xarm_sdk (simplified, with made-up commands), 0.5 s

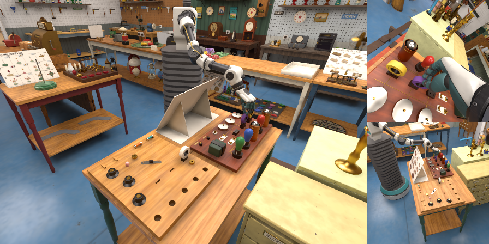R 436 -704 103, 1 -4 -100, 86 -51 3, 2, tips 15 39 124, 24 56 125, 6 55 125, -10 40 66, -22 39 59. Base. Camera 216 -1691 597, -12 85 -51, 99 15 1
arm.set_servo_cartesian([436.2, -704.0, 102.8, 178.4, 1.5, 59.3])
arm.set_gripper_position(16)
arm.move_thumb(15.3, 38.6, 124.4)
arm.move_index(23.5, 55.8, 125.5)
arm.move_middle(6.4, 54.9, 124.8)
arm.move_ring(-10.1, 40.2, 66.3)
arm.move_little(-21.5, 38.8, 59.0)
base.move(0.0, 0.0, 0.0)

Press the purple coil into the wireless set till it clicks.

arm.set_servo_cartesian([433.5, -703.3, 86.3, 178.7, 1.5, 59.3])
arm.set_gripper_position(29)
arm.move_thumb(15.0, 37.7, 124.8)
arm.move_index(23.5, 56.0, 125.6)
arm.move_middle(6.3, 56.7, 125.9)
arm.move_ring(-10.2, 40.2, 66.5)
arm.move_little(-21.3, 38.8, 59.0)
base.move(0.1, 0.1, 0.0)
